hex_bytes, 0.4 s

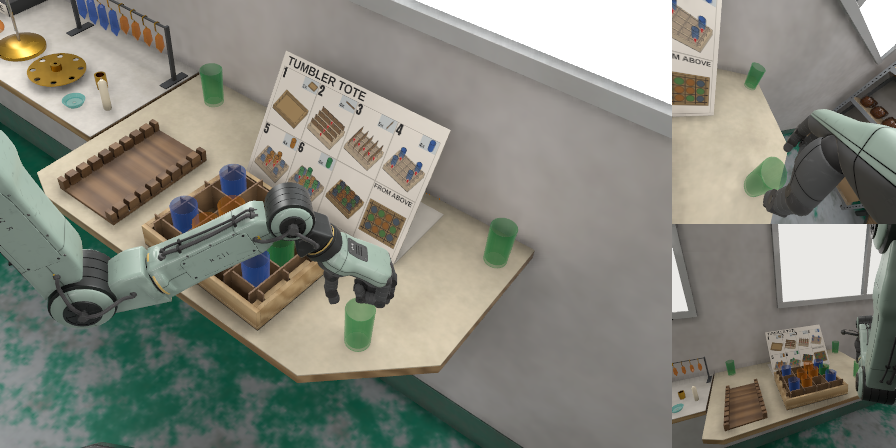R 79 1026 824, -1 100 1, 100 1 2, 47, tips 19 11 148, 20 101 150, 8 53 89, -14 49 79. Base. Camera 1160, 3 72 70, 100 -3 0

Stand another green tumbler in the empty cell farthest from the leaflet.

7D981C85A800800800982800800800800800800800800800800800800800800800
